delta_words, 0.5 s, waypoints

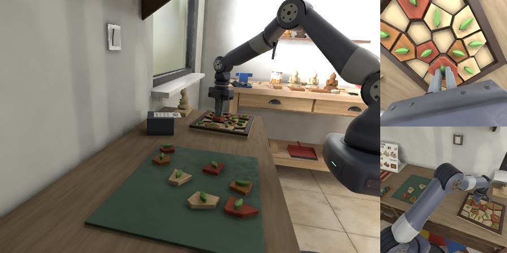R 150 275 1082, 0 100 0, 77 0 -64, 12. Base. Camera 344, 2 30 95, 100 -5 0

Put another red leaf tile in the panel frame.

R left 1 down 15 near 1 tipaway 0 close 12 B500500500
